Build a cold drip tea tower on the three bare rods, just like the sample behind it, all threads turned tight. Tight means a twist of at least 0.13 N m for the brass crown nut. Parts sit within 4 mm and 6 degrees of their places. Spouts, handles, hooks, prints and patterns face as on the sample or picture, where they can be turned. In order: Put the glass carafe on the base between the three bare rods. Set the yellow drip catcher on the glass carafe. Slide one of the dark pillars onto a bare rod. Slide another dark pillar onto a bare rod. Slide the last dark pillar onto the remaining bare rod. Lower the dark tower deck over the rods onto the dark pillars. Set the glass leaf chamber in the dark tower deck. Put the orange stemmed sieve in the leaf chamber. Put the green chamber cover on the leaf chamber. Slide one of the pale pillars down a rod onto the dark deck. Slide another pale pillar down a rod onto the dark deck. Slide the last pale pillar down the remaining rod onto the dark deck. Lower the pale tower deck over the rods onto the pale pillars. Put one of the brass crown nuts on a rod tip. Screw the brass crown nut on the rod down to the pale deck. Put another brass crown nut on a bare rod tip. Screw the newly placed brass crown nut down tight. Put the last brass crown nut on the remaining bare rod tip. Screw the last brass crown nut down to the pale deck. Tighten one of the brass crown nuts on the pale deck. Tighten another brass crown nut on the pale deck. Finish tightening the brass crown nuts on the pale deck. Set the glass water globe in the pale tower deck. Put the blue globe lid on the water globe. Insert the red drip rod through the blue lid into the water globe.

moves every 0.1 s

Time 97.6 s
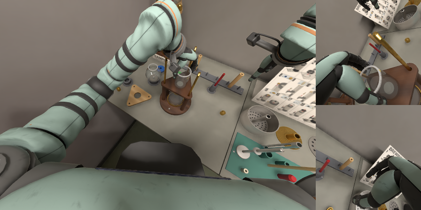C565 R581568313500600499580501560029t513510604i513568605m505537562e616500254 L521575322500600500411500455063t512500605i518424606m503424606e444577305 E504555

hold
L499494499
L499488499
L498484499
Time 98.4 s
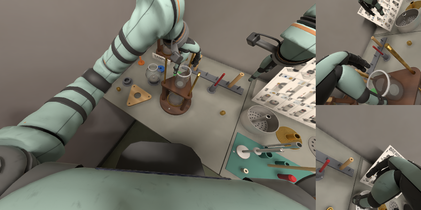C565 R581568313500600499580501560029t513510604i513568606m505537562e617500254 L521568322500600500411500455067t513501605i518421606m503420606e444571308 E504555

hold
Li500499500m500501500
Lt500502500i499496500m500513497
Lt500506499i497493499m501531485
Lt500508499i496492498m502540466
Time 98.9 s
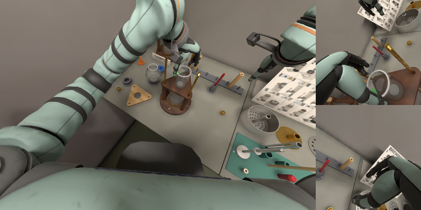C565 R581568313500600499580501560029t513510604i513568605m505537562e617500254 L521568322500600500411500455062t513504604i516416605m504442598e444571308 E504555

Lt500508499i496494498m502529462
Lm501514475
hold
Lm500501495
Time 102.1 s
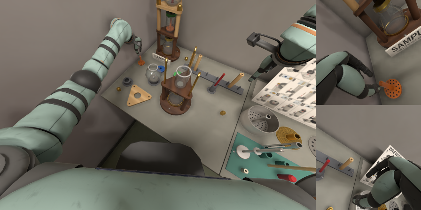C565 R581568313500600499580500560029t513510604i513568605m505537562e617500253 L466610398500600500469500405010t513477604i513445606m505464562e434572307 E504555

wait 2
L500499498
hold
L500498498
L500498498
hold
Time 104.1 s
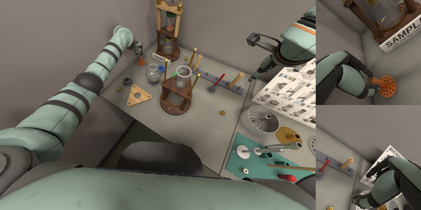C565 R581568313500600499580501560029t513510604i513568606m505537562e617500253 L467618398500600500468500405010t513477604i513445606m505464562e435574307 E504555

hold
Lt500496500i501506500
Lt500496500i501506500
Lt500498500i501504500
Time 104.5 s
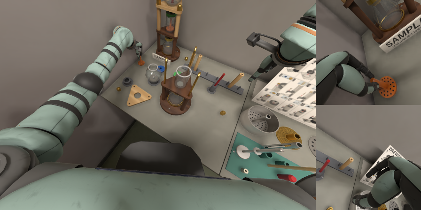C565 R581568313500600499580500560029t513510604i513568605m505537562e617500253 L467618398500600500468500405003t513473604i514451606m505464562e435574307 E504555

Lt500497499i500505498
Lt500494498i500506497m500500497
L499497499
L500490498t501491498i501507498
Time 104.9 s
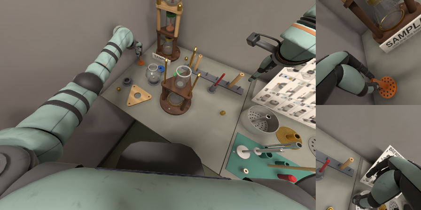C565 R581568313500600499580501560029t513510604i513568605m505537562e617500253 L467618398500600500468500405002t513472604i513452605m505463560e435574307 E504555

L501482496m500500497
L505475490500502500500i501508498
L511469483500504499500m500500497
L518465475500505499500i502509497
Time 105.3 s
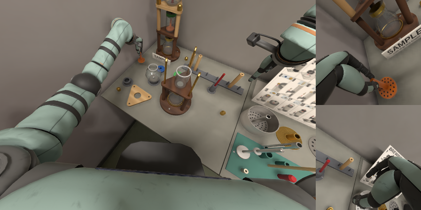C565 R581568313500600499580501560029t513510604i513568605m505537562e617500253 L469609395500600500467500406001t513472605i513452606m505463558e432575306 E504555

L522462470500506500500m500500497
L523462468499507500500
L524462468499508500500
L524462468499508500500
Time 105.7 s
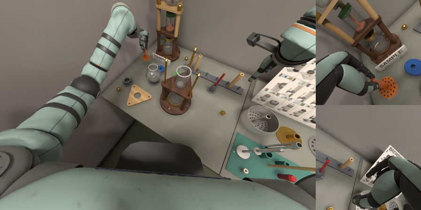C565 R581568313500600499580501560029t513510604i513568605m505537562e617500253 L480591381500600500456501410001t513472605i514453606m505463555e431577305 E504555

L524462467499508500500
L523461467499508500500
L523461467499508500500
L523463466499509499500
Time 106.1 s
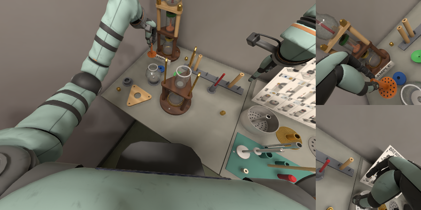C565 R581568313500600499580501560029t513510604i513568605m505537562e617500253 L490575367500600500446500416001t513472605i514453606m505463554e434574307 E504555

L523464464499509499500
L524467462499508500500
L525470460500507500500
L526473459499507500500
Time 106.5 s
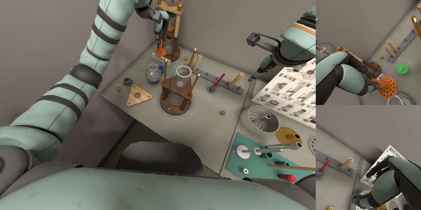C565 R581568313500600499580501560029t513510604i513568605m505537562e617500253 L501561351500600501436501423001t513472605i514453606m505463554e437567310 E504555

L527476458499507500500
L527479457499506499500e514482505
L527482457499506499500e516483504
L525488459499506500500e515485503
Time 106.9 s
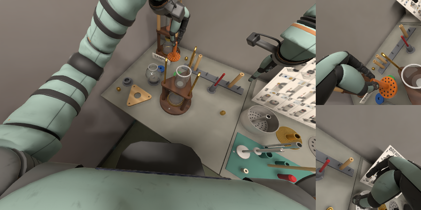C565 R581568313500600499580501560029t513510604i513568605m505537562e617500253 L513552333501600500429501429001t513472605i514453606m505463554e442558312 E504555

L522496464499505500500t502492498i500507498m500499500e514491501
L514505477e510502499
L506510488499502499500
L501507495
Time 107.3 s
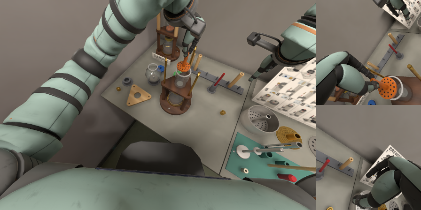C565 R581568313500600499580501560029t513510604i513568605m505537562e616500254 L520554322501600500426500433001t514471605i513452606m505462554e446557312 E504555

hold
hold
hold
L500501498501500499500
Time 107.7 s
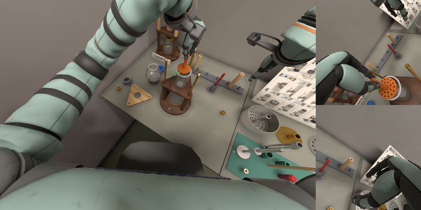C565 R581568313500600499580501560029t513510604i513568605m505537562e617500253 L521555322501600499425500433001t514471605i513452606m505462554e446558312 E504555

L501504498503500498500
L500506499
L499507499
L499510498
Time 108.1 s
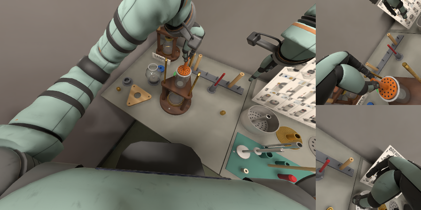C565 R581568313500600499580501560029t513510604i513568605m505537562e617500253 L521558322503600502426503433001t514471605i513452606m505462554e446562311 E504555

L499515498e501519493
L499523499e501528490
L499530499t500493498i501509497e499532488
L499527499e498527489
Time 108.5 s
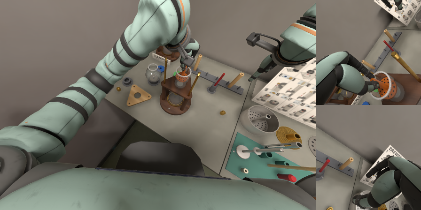C565 R581568313500600499580501560029t513510604i513568605m505537562e616500254 L521567322503600502426503433001t514471605i513452606m505462554e446573307 E504555

L498518499e498519491
L498512499
L499507499
L499502499
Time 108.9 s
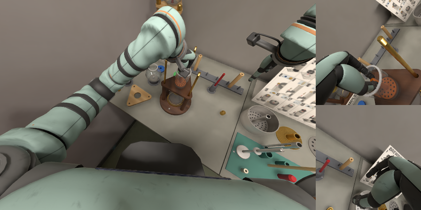C565 R581568313500600499580501560029t513510604i513568605m505537562e617500254 L521575322503600502425503433001t514471605i513452606m505462554e445579304 E504555

hold
hold
L499497499t500496499i501504499
L499496499t500499500i500500501
L499495499t500501500i500499500
